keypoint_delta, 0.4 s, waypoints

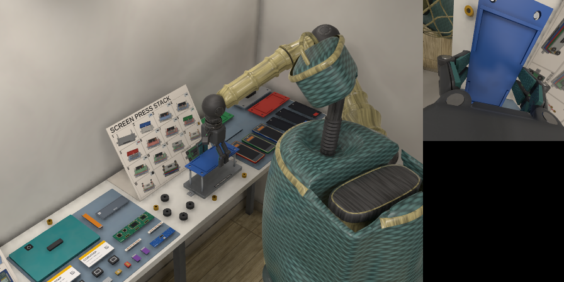R 17 1206 1534, 0 100 0, -76 0 65, 91. Base. Camera 1306, 1 59 81, 100 -1 0

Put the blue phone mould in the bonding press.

R501527500492500507510500492 B500500500
